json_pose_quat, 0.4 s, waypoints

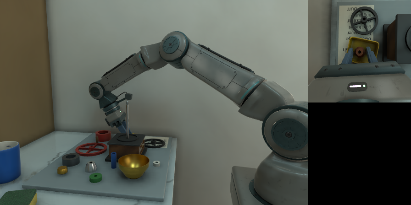R 556 -265 34, -49 -11 -87, -21 98 0, 41. Camera 258 504 316, 24 -96 -17, -97 -25 1
{"arm": {"position": [0.556, -0.265, 0.034], "rotation": [0.258, 0.102, -0.960, 0.029], "gripper": 0.041}}

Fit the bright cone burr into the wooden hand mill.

{"arm": {"position": [0.556, -0.264, 0.060], "rotation": [0.258, 0.107, -0.960, 0.031]}}
